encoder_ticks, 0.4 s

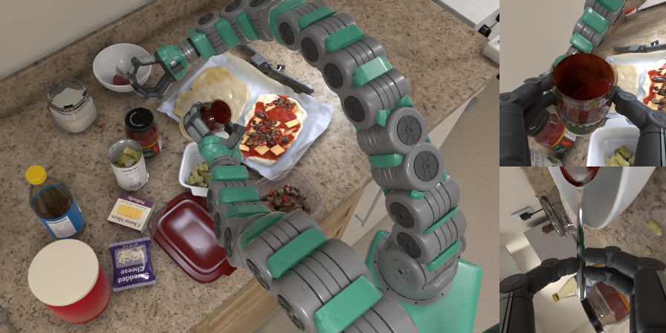R joints 31 18 1 16 74 25 84, 819 -327 90, 58 74 -33, -47 -3 -88, 3, tips 0 -12 130, 12 8 131, -12 8 131. L joints -33 6 3 32 -31 -15 66, 578 -264 178, 55 -80 -22, -74 -36 -57, 60, tips 0 39 145, 12 -37 146, -12 -39 146. Camera 280 338 1071, 17 -50 -85, -92 -38 4
2395,2256,2063,2233,2892,2334,2999,3,0,-12,130,12,8,131,-12,8,131,1673,2115,2083,2418,1690,1872,2797,60,0,39,145,12,-37,146,-12,-39,146

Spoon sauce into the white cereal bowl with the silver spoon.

2457,2275,2002,2170,2765,2366,3252,0,0,-8,127,12,5,130,-12,6,130,1640,2097,2093,2420,1852,1907,2814,45,0,3,133,12,-7,138,-12,-8,139
